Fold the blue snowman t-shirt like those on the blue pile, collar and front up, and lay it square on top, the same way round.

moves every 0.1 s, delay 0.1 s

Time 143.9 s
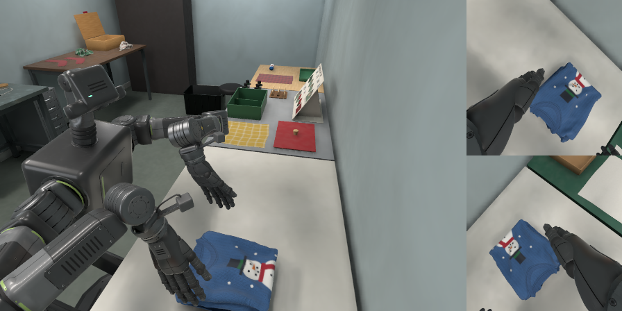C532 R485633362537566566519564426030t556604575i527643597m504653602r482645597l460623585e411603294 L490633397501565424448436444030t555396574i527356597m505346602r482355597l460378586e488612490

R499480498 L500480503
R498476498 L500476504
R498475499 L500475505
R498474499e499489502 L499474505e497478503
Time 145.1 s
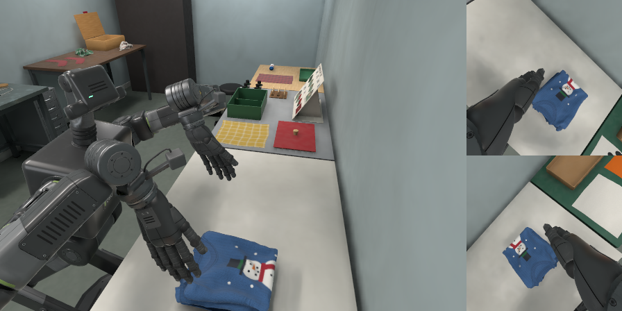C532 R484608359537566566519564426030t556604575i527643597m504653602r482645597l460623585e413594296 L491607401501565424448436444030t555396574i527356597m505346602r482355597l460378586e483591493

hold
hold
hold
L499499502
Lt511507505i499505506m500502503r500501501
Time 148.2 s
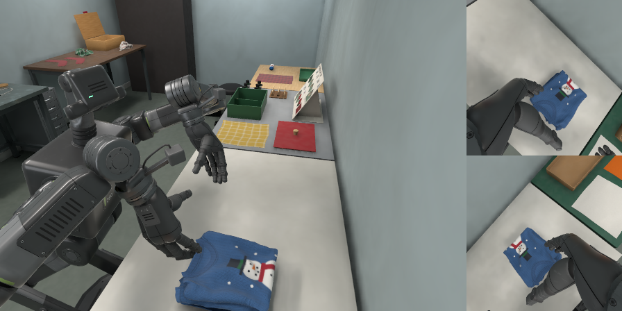C532 R484607359537566566519564426096t515488623i521606624m504607625r488607622l472604603e413593296 L491606401501565424448436444096t515512623i521394624m504394625r488393621l472395602e483590493

hold
hold
hold
hold
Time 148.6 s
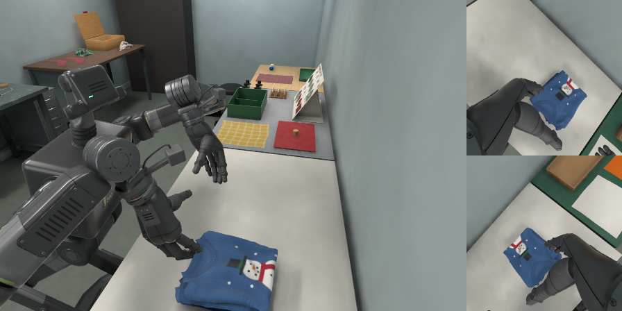C532 R484607359537566566519564426096t515488623i521606624m504607625r488607622l472603603e413593296 L491606401501565424448436444096t515512623i521394624m504394625r488393621l472395602e483590493

hold
hold
hold
hold
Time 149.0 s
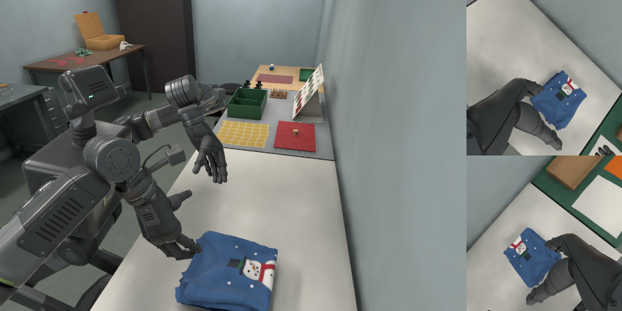C532 R484607359537566566519564426096t515488623i521606624m504607625r488607622l472603603e413593296 L491606401501565424448436444096t515512623i521394624m504394625r488393621l472395602e483590493

hold
hold
hold
hold
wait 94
done
